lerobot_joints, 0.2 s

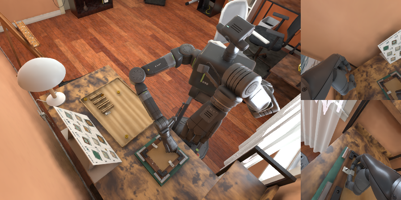R joints 78 32 -111 98 77 -27 -7, 414 -26 39, 1 1 -100, 26 97 1, 7, tips 18 31 107, 19 61 108, 7 45 62, -10 43 56, -22 42 51. L joints 121 -1 -56 33 65 -98 18, 581 34 621, 0 0 -100, -97 25 0, 6, tips 17 -32 106, 18 -62 108, 6 -43 74, -10 -41 66, -22 -39 59. Torso joints 321. Base. Camera 893 35 1145, -53 -27 -81, -56 82 8
{"right_j1.pos": 78.0, "right_j2.pos": 32.4, "right_j3.pos": -110.6, "right_j4.pos": 98.1, "right_j5.pos": 77.4, "right_j6.pos": -27.3, "right_j7.pos": -6.7, "right_grip.pos": 7, "right_thumb_x.pos": 17.8, "right_thumb_y.pos": 31.0, "right_thumb_z.pos": 106.6, "right_index_x.pos": 18.7, "right_index_y.pos": 61.4, "right_index_z.pos": 108.4, "right_middle_x.pos": 6.6, "right_middle_y.pos": 45.0, "right_middle_z.pos": 62.4, "right_ring_x.pos": -10.0, "right_ring_y.pos": 42.9, "right_ring_z.pos": 55.9, "right_little_x.pos": -21.9, "right_little_y.pos": 42.0, "right_little_z.pos": 50.8, "left_j1.pos": 121.1, "left_j2.pos": -0.7, "left_j3.pos": -55.8, "left_j4.pos": 33.3, "left_j5.pos": 64.8, "left_j6.pos": -98.2, "left_j7.pos": 18.1, "left_grip.pos": 6, "left_thumb_x.pos": 17.2, "left_thumb_y.pos": -32.0, "left_thumb_z.pos": 106.1, "left_index_x.pos": 17.7, "left_index_y.pos": -62.1, "left_index_z.pos": 108.4, "left_middle_x.pos": 6.5, "left_middle_y.pos": -43.4, "left_middle_z.pos": 74.3, "left_ring_x.pos": -9.7, "left_ring_y.pos": -40.5, "left_ring_z.pos": 66.3, "left_little_x.pos": -21.7, "left_little_y.pos": -38.6, "left_little_z.pos": 59.3, "t1.pos": 320.7, "forward.pos": 0.0, "left.pos": 0.0, "turn_left.pos": 0.0}

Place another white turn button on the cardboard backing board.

{"right_j1.pos": 77.8, "right_j2.pos": 32.4, "right_j3.pos": -110.5, "right_j4.pos": 98.2, "right_j5.pos": 76.6, "right_j6.pos": -27.3, "right_j7.pos": -5.5, "right_grip.pos": 13, "right_thumb_x.pos": 17.8, "right_thumb_y.pos": 26.9, "right_thumb_z.pos": 107.2, "right_index_x.pos": 18.2, "right_index_y.pos": 65.3, "right_index_z.pos": 108.4, "right_middle_x.pos": 6.6, "right_middle_y.pos": 44.5, "right_middle_z.pos": 64.3, "right_ring_x.pos": -10.1, "right_ring_y.pos": 42.5, "right_ring_z.pos": 57.9, "right_little_x.pos": -21.8, "right_little_y.pos": 41.5, "right_little_z.pos": 52.2, "left_j1.pos": 121.1, "left_j2.pos": -0.7, "left_j3.pos": -55.8, "left_j4.pos": 33.3, "left_j5.pos": 64.8, "left_j6.pos": -98.2, "left_j7.pos": 18.1, "left_grip.pos": 6, "left_thumb_x.pos": 16.8, "left_thumb_y.pos": -32.0, "left_thumb_z.pos": 106.6, "left_index_x.pos": 17.4, "left_index_y.pos": -61.8, "left_index_z.pos": 108.3, "left_middle_x.pos": 6.5, "left_middle_y.pos": -43.4, "left_middle_z.pos": 74.5, "left_ring_x.pos": -9.7, "left_ring_y.pos": -40.6, "left_ring_z.pos": 66.2, "left_little_x.pos": -21.5, "left_little_y.pos": -38.6, "left_little_z.pos": 59.3, "t1.pos": 320.7, "forward.pos": 0.0, "left.pos": 0.0, "turn_left.pos": 0.0}
